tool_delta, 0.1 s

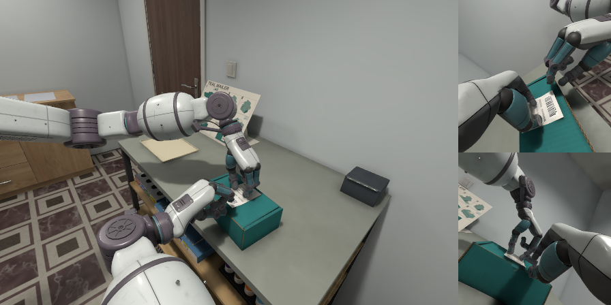R 9 397 430, 64 61 47, 49 -80 36, 7, tips 21 39 153, 23 78 155, 9 54 93. L 57 409 519, 1 100 0, -68 1 73, 11, tips 21 -36 153, 23 -81 155, 9 -54 93. Base. Camera 509, 3 48 88, 100 -5 0

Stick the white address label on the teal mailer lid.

R485488500500499501501t500500500i500500500m499500500 L500501506501500500503t500504500i500501501m500500500 B500500500
